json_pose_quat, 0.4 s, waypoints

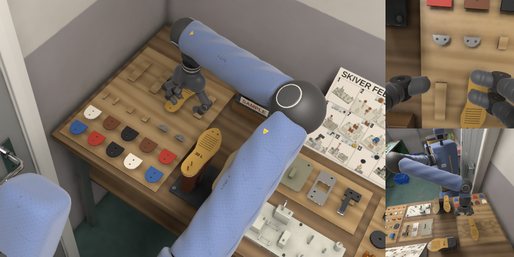R 830 -119 122, -1 1 -100, 29 96 1, 52, tips 0 -38 161, 15 37 163, -15 37 163. Base. Camera -167 -329 1384, 58 10 -81, 28 -96 8
{"arm": {"position": [0.830, -0.119, 0.122], "rotation": [0.006, -0.144, -0.989, -0.005], "gripper": 0.052, "thumb": [0.000, -0.038, 0.161], "index": [0.015, 0.037, 0.163], "middle": [-0.015, 0.037, 0.163]}, "base": [0.000, 0.000, 0.000]}

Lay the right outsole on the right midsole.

{"arm": {"position": [0.933, -0.068, 0.056], "rotation": [-0.002, -0.141, -0.990, -0.002], "thumb": [0.000, -0.037, 0.161]}}
